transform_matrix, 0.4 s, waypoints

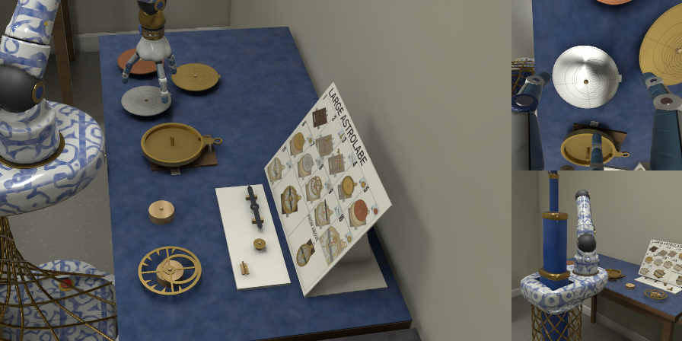R 374 299 89, 0 -1 -100, 96 -27 0, 142, tips 0 -81 146, 68 39 148, -67 39 148. Base. Camera 265 -1357 1266, 18 72 -67, 98 -19 6
matrix: 0.271 0.962 -0.001 0.374 0.962 -0.271 -0.008 0.299 -0.008 0.001 -1.000 0.089; gripper: 0.142; thumb: 0.000 -0.081 0.146; index: 0.068 0.039 0.148; middle: -0.067 0.039 0.148
base: 0.000 0.000 0.000

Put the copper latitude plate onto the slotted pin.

matrix: 0.468 0.884 0.006 0.355 0.884 -0.468 -0.001 0.463 0.002 0.006 -1.000 0.085; thumb: 0.000 -0.084 0.145; index: 0.073 0.042 0.145; middle: -0.072 0.043 0.145
